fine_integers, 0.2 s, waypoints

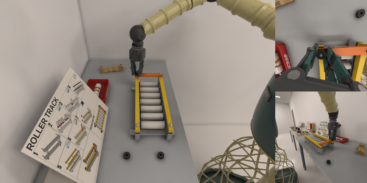R 769 -235 113, 0 0 -100, -100 -3 0, 26. Base. Camera 466 578 665, 26 -73 -63, -93 -36 2
76908,-23543,11324,-22501,21922,-4,2636,0,0,0

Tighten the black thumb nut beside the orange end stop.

76866,-23506,11373,-21661,22630,-16,6,-3,1,-3
